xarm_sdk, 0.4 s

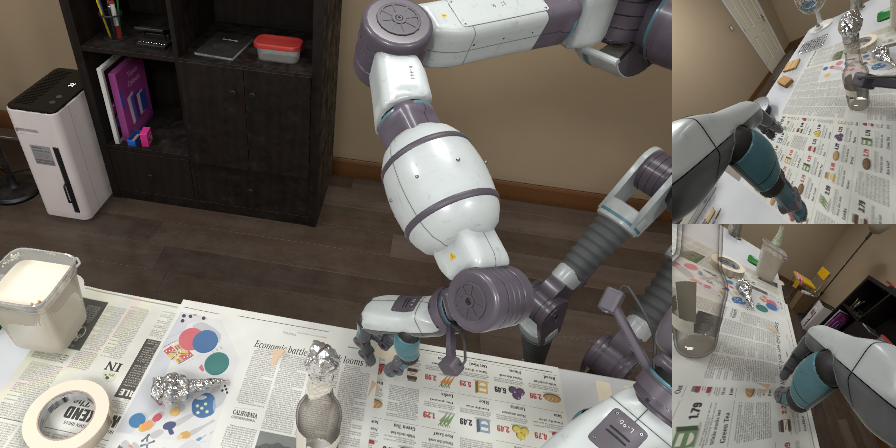R 738 -52 47, 2 -2 -100, 35 -94 3, 4, tips 21 40 153, 24 76 155, 9 54 93. L 763 248 174, 0 0 -100, -100 0 0, 119, tips 21 13 152, 30 -130 154, 6 -130 154. Camera 1120 289 766, -47 -60 -65, -81 58 5
right.set_servo_cartesian([738.2, -52.2, 47.2, 178.4, -0.4, 20.4])
right.set_gripper_position(31)
right.move_thumb(21.2, 40.1, 153.1)
right.move_index(23.8, 75.7, 154.9)
right.move_middle(8.9, 53.9, 92.5)
left.set_servo_cartesian([763.5, 247.7, 174.3, -180.0, 0.0, -90.0])
left.set_gripper_position(850)
left.move_thumb(21.4, 13.5, 151.9)
left.move_index(30.0, -129.6, 153.6)
left.move_middle(5.8, -130.1, 154.5)

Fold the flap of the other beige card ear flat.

right.set_servo_cartesian([747.7, -43.9, 31.9, 179.8, -0.4, 11.4])
right.set_gripper_position(72)
right.move_thumb(21.2, 36.0, 153.1)
right.move_index(22.8, 79.9, 154.9)
right.move_middle(8.9, 54.0, 91.9)
left.set_servo_cartesian([764.5, 248.4, 174.4, -180.0, 0.0, -90.0])
